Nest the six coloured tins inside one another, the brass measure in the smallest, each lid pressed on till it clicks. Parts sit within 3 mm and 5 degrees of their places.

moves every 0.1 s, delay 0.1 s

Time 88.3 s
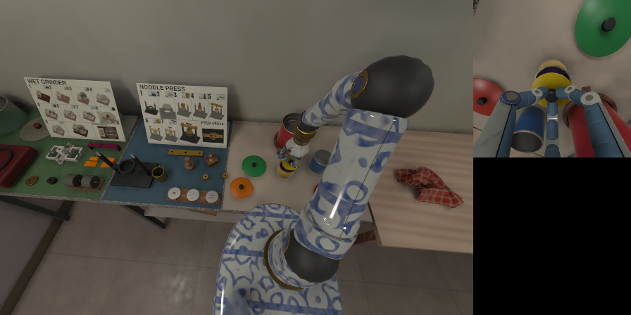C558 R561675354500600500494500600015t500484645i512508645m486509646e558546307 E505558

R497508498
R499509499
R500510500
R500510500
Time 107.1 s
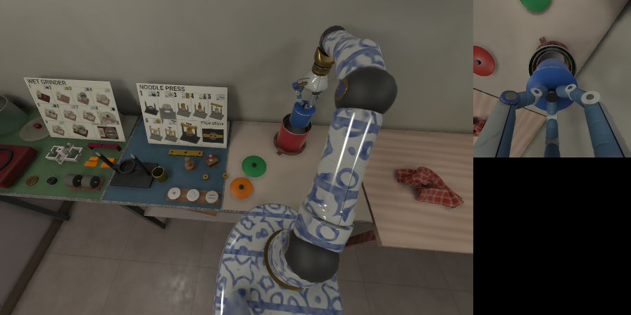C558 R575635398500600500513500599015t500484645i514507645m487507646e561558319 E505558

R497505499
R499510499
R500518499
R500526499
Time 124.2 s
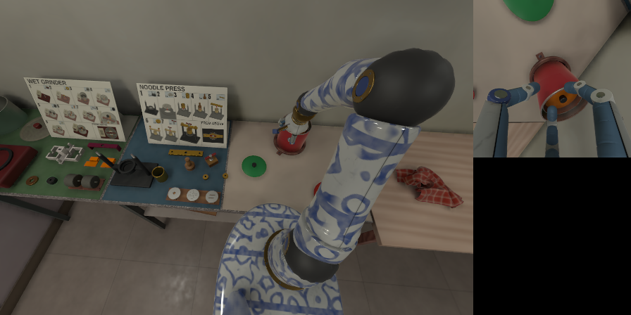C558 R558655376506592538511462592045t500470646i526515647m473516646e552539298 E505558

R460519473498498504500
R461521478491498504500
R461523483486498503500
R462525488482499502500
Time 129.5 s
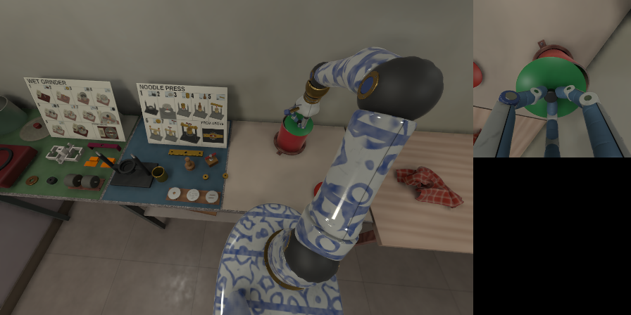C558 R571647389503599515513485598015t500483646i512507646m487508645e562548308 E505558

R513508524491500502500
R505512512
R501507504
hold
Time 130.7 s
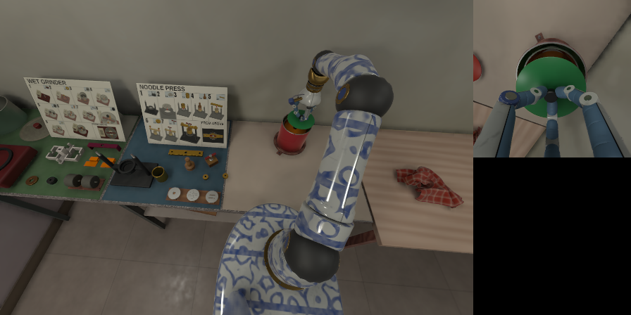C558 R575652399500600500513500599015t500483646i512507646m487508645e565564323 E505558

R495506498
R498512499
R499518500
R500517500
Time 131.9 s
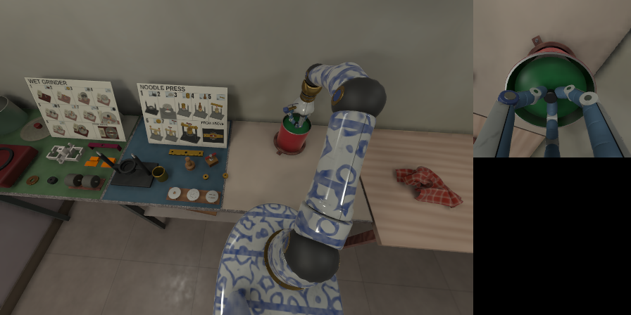C558 R573662399500600501513499599014t500483645i512507645m487508645e565567326 E505558

R500509500
R500503500
R500499500
R500497500
hold
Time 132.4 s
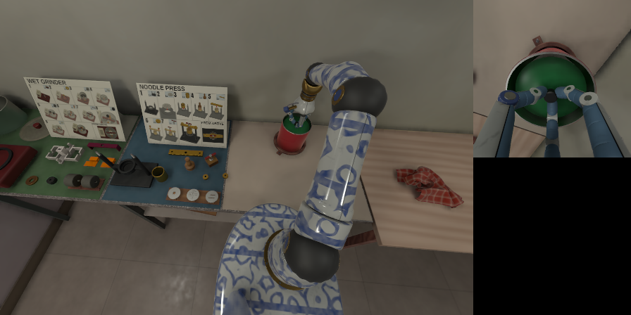C558 R573662398500600500513500599015t500482645i512507646m487508645e565566325 E505558

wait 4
R500499499
R500500499
R500500498
R499500498
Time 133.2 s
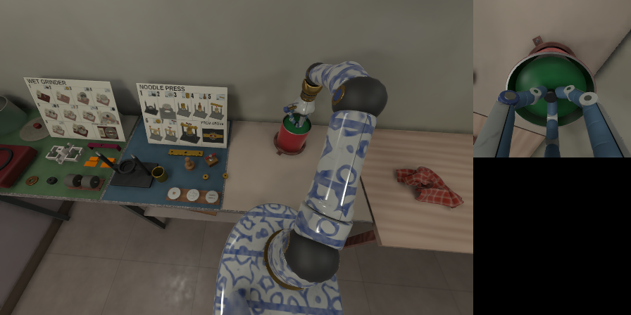C558 R573662398500600500513500599015t500483645i512507646m487508645e565566324 E505558

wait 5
Rt500513494i483490489m516491490
Rt500499500i499500500m501500500
Ri501500500m499500500
Rt500498500i501500500m499500500
Rt500498500i501500500m499500500
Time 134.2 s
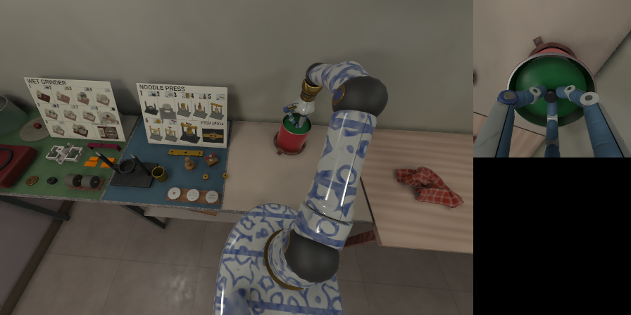C558 R573662398500600500513500599019t500481646i513509647m485509646e565566324 E505558

Rt500498500i502501500m499501500
Rt500491501i512506500m492505500
Rt500489501i516508500m487507500
Rt500492500i517509499m490506500
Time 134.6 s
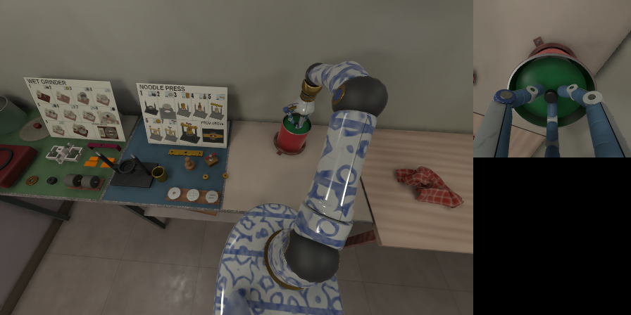C558 R572662398500600500514500599030t500475646i518511646m481512646e565566324 E505558

Rt500497500i513507499m494503500
Ri506503500
Ri498499501m498501501
Ri495497501
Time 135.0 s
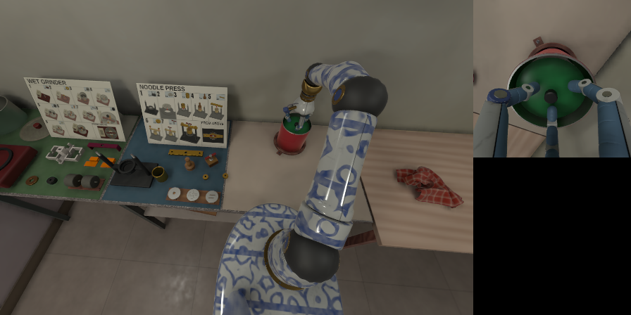C558 R572662398500600500514500599050t500469646i532519646m473516646e565566324 E505558

hold
Ri496498500
Ri497498500
hold
Ri499500500m499500501
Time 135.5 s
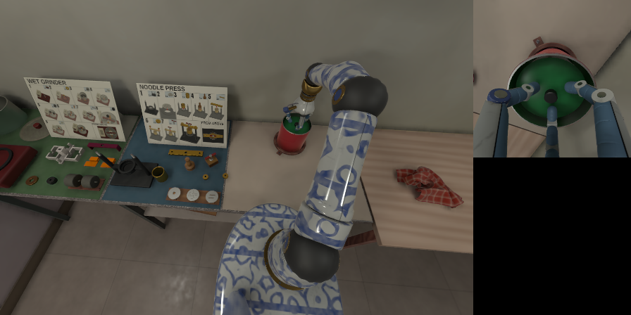C558 R573662398500600500514500599046t500469646i526515647m473516646e565566324 E505558

Ri501500500
R500499500
R500494500
R500486500
R501480491503500499500m501500499
R502478475508500498500
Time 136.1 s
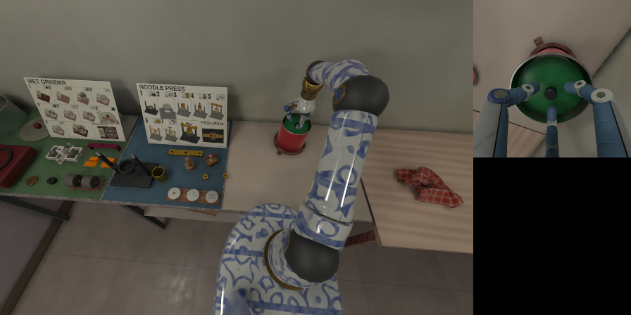C558 R573659398500600500514500599046t500469646i527515647m472516647e564564323 E505558

R503483460513501497500
R505495451516501496500
R508506447516501495500
R511512446515501494500
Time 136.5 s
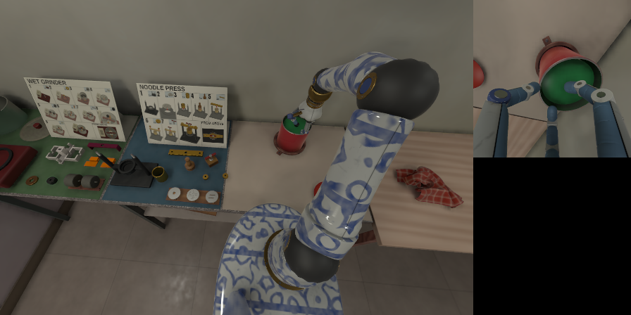C558 R574653383505598519514480597046t500469646i527515647m473516646e562545305 E505558

R514515447513501493500
R516517449509502494500
R518518452501502497500
R520518456493502499500
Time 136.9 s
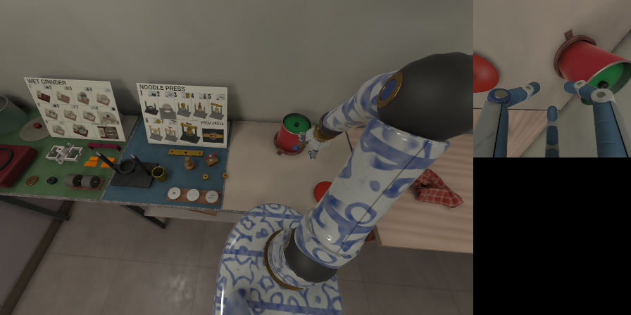C558 R580658360515591538513460591046t500469646i527515647m473516646e556536290 E505558

R523517459487502502500
R524517462483501505500
R526519464483501507500
R528522464485501507500e538514499
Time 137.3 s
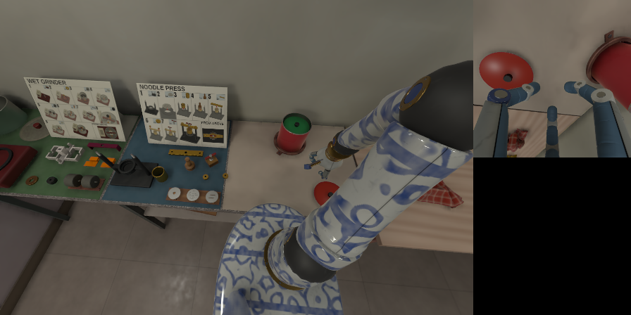C558 R590666341513597523515476596046t500469646i527515647m473516646e564537288 E505558

R530525465487501507500
R530527468490501507500
R523527476493501505500
R513523487
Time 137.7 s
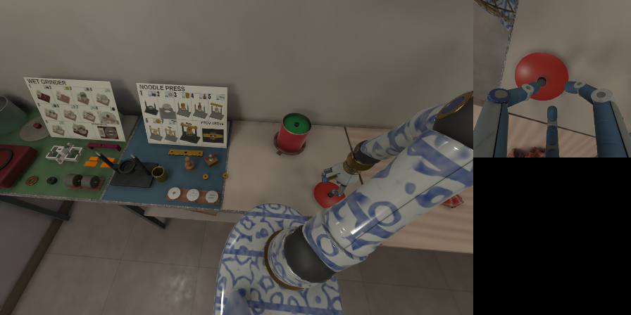C558 R602678325502600503518496598046t500469646i527515647m473516646e582545287 E505558

R505515495499500500500
hold
hold
hold
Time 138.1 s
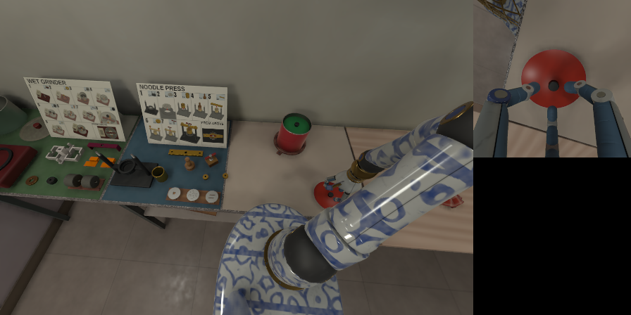C558 R606685321500600500518500598046t500469646i527515647m473516646e588550289 E505558

hold
hold
R500506501t500504500i496498500m504498500
R499513501
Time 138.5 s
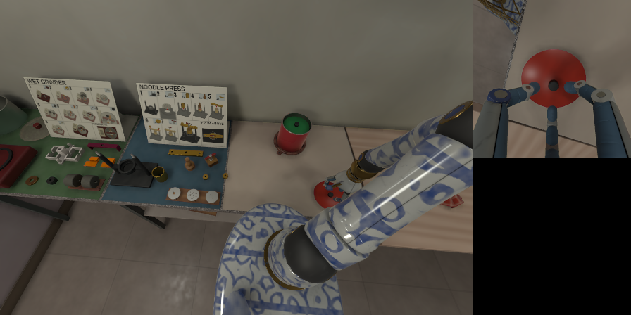C558 R606685321500600501519499598045t500469646i527515647m473516646e587549289 E505558

R499515502t500505500i496498500m504498500
R500515501t500504500i496498500m504497500
R500512500t500504500i496498500m504497500
R500508501t500504500i496498500
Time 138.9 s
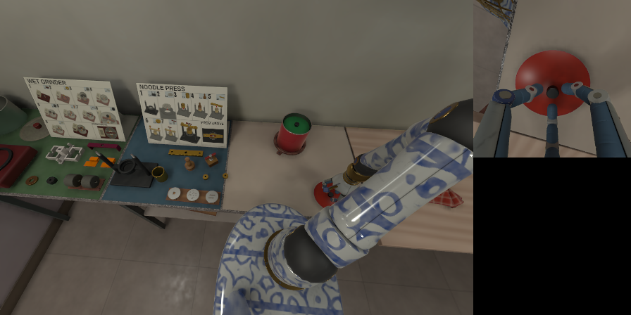C558 R606692322500600500519500598034t500475646i522513647m478513646e590554294 E505558

Rt500504500i496498500m504498500
Rt500504500i496498500m504498500
R500500499t500504500i496498500m504498500
Rt500504500i496497500m504498500
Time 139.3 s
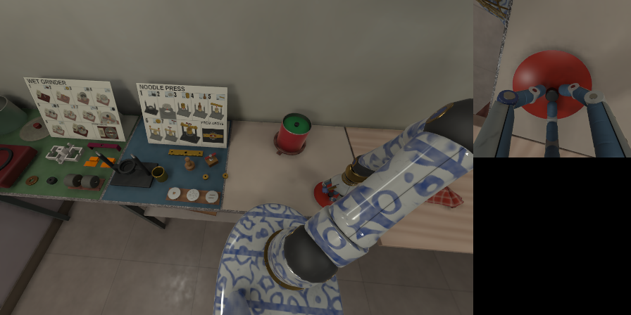C558 R606693322500600501519500598025t500480646i518510647m482510646e591555295 E505558

Rt500504500i496497500m504498500
Rt500499500i499500500m504498500
Rt500499500i500500499m502499500
Rt500510495i487492492m512493493
Rt500519491i477487486m521488486
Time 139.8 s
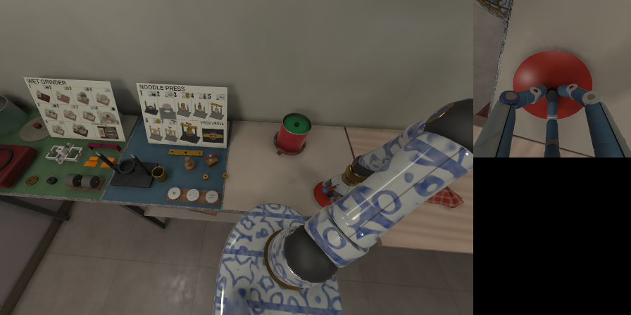C558 R606693322500600501519499598020t500481647i516509647m486508647e591555295 E505558

Rt500517492i478488487m519489487
R500498500t500518491i476486485m521487485
R500492501
R498483502
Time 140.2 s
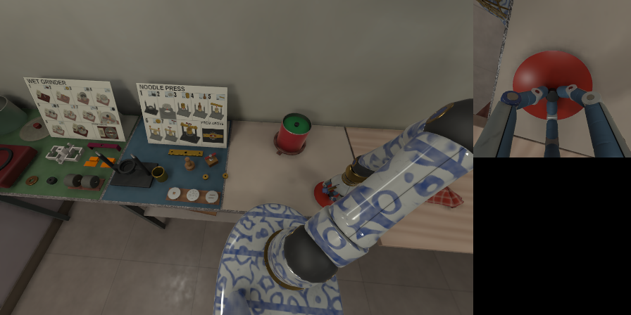C558 R605693322500600500519500598015t500484646i514509646m487507646e590555295 E505558

R493472506503500497500m522489486
R487462514506500494500t500520489i475484483m525487483
R481461521508499493500t500523487i472483480m528486480
R478465527510499493500t500525485i470481476m530484477
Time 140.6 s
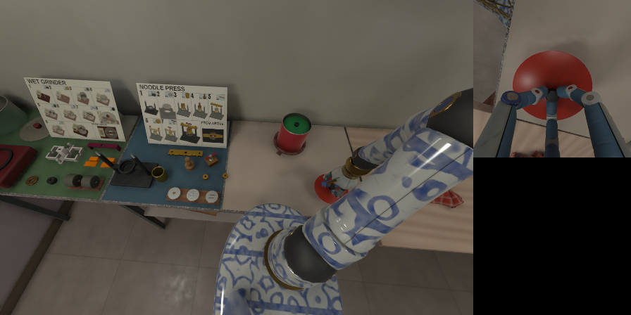C558 R602679327506600507518492598015t500484646i514509646m487507646e582546291 E505558

R477470531513499493500
R477473534514499493500
R478474535515499494500
R479476537515498496500
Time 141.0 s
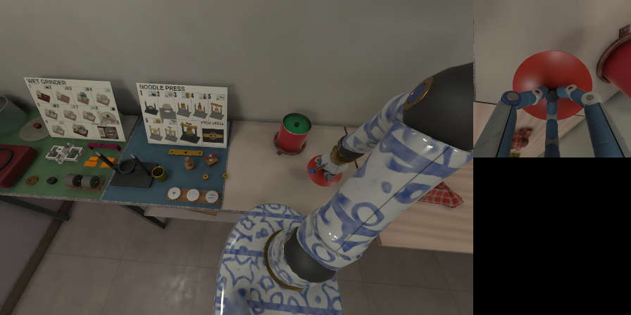C558 R592666341517595526515471595015t500484646i514509646m487507646e565537288 E505558

R481477539510498499500
R483478541504499502500
R485479543499499504500
R487479545495498505500
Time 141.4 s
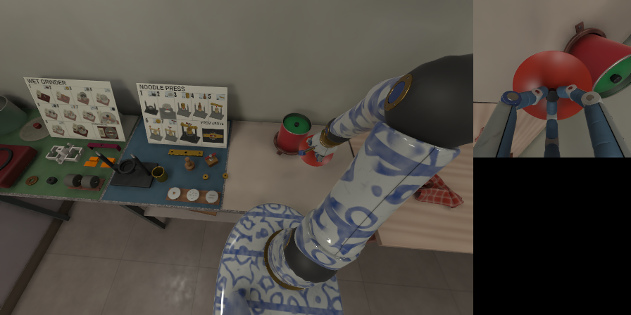C558 R584656359516591537513461591015t500484646i514509646m487507646e557535288 E505558

R489479546491498506500
R491481547487499507500
R493484549486499506500i470480476m530485477
R496487550485499505500
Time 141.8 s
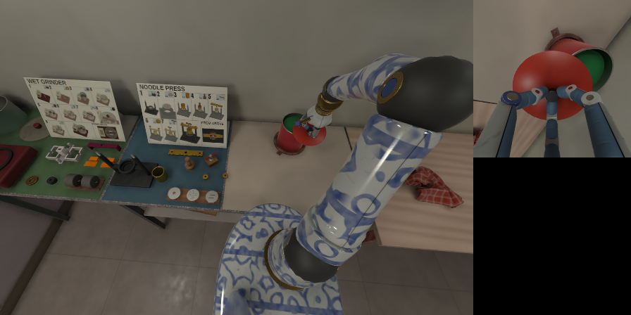C558 R579648380507597521514478597015t500484646i514509646m487507646e562541297 E505558

R499494548486499505500
R501502543488499504500
R501508527493500502500
R501511511
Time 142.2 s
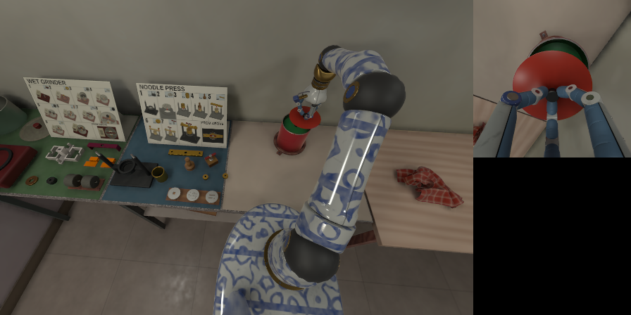C558 R578648398500600500513500599015t500484646i514509646m487507646e566560319 E505558

R501506502501500499500
hold
R500498501
hold
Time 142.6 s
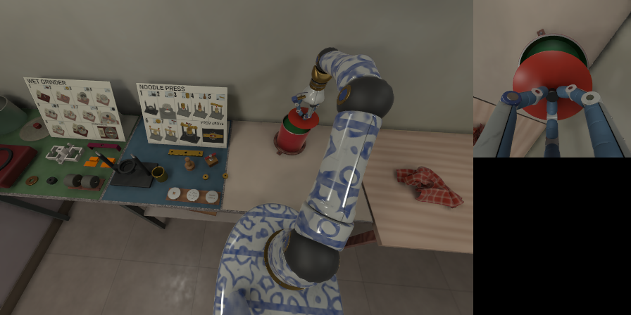C558 R579650400500600499514500599015t500484646i514509646m487507646e567565323 E505558

hold
Rm530486478
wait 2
R495501498
R491503496
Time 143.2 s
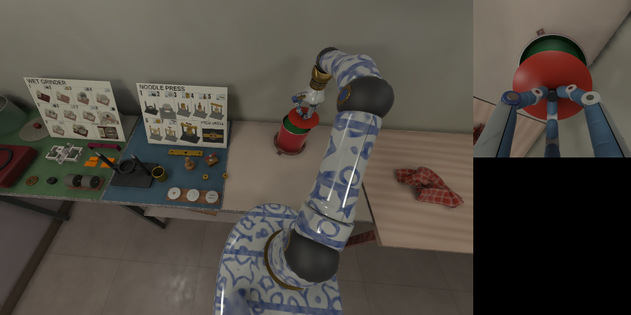C558 R579650400500600500514500599015t500485646i514509646m488507646e566565323 E505558

R489504495
R490505496
R492506497
R494506498
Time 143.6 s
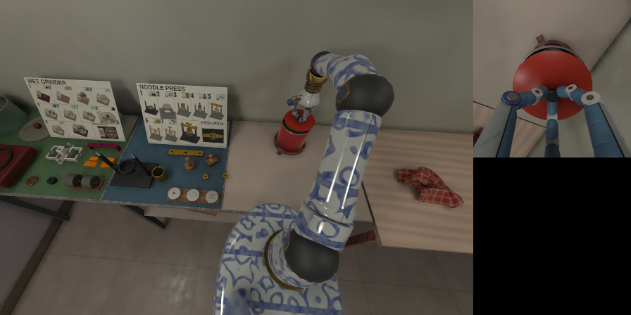C558 R574653398500600500514500599015t500485646i514509646m488508646e565563322 E505558

R497508498
R499510499
R500511500
R500511500
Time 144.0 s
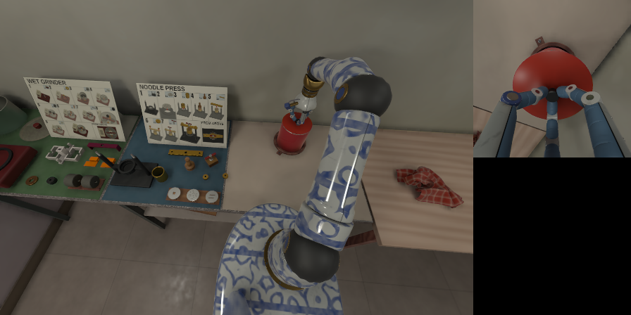C558 R573657398500600500514500599015t500484646i514509646m488507646e565564323 E505558

R500515500
R500518500i470482476m529483477
hold
R500517501
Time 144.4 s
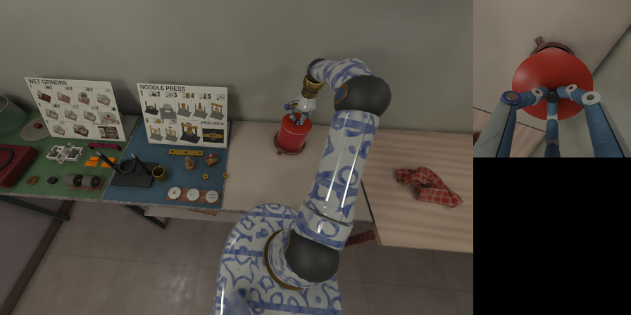C558 R573658399500600501514499599014t500485645i514509645m488508645e565564324 E505558

hold
hold
R500509501
R500502501
R500499501
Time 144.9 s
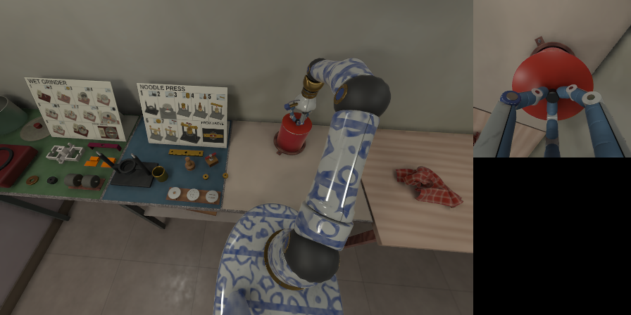C558 R573658399500600501513499599014t500485645i514509645m488507645e565565324 E505558

R500497500
hold
hold
R500499501t500513494i483490491m516491491
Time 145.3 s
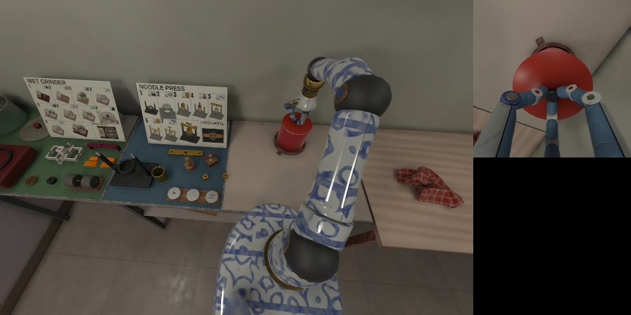C558 R573657398500600500513500599015t500484645i514509645m487507645e564564323 E505558

R500500501t500501500i499500500m501500500
R500501500t500499500i501501500m499501500
R500501500t500499499
R500500500t500499499i501501499m499501499
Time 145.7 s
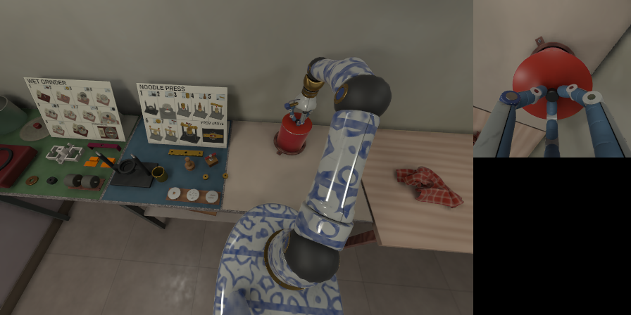C558 R573657398500600500514500599019t500482646i516510646m485508646e565564323 E505558

R500498500t500498500i502501500m498501500
R500491500503500500500t500491500i508505500m491506500
R500483499506500499500t500484501i513507501m486508501
R499475494511500497500t500482501i516509501m483510501
R498471489515500496500t500484501i515508501m485509501e496461463
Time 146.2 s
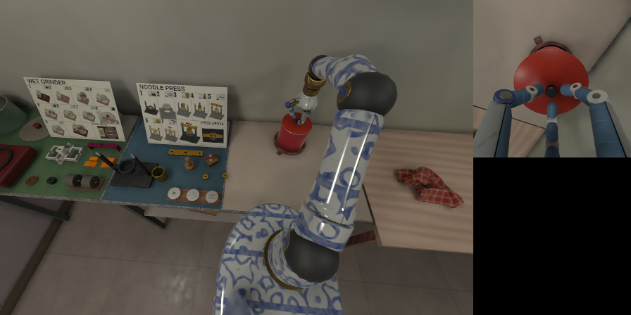C558 R573653398501600504513495599036t500473646i522514646m478513646e564560320 E505558

R496472481517500497500t500490500m490506500
R495476476517500497500
R494479473517500496500
R494481472516500496500
